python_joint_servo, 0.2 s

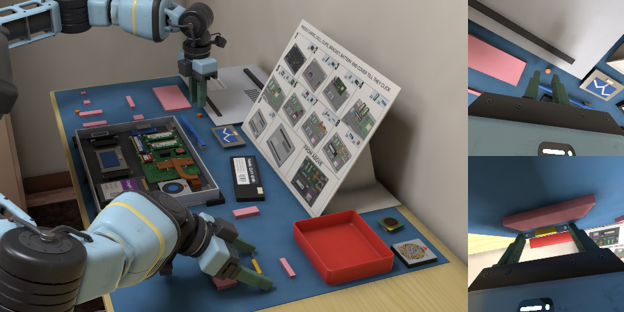R joints 130 71 -121 125 -159 54 89, 559 -349 16, 79 -5 -61, 6 100 -1, 87. L joints 125 34 -95 68 -87 88 50, 640 267 46, 0 1 -100, 27 -96 -1, 24. Torso joints 340. Base. Camera 230 -1154 734, 29 82 -50, 94 -33 1
right.servo_j([2.278, 1.238, -2.118, 2.190, -2.780, 0.939, 1.545])
right.gripper.move(0.087)
left.servo_j([2.179, 0.587, -1.660, 1.180, -1.510, 1.540, 0.867])
left.gripper.move(0.024)
torso.move(0.340)
base.move(0.000, 0.000, 0.000)

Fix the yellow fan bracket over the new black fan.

right.servo_j([2.277, 1.241, -2.118, 2.189, -2.780, 0.936, 1.543])
right.gripper.move(0.083)
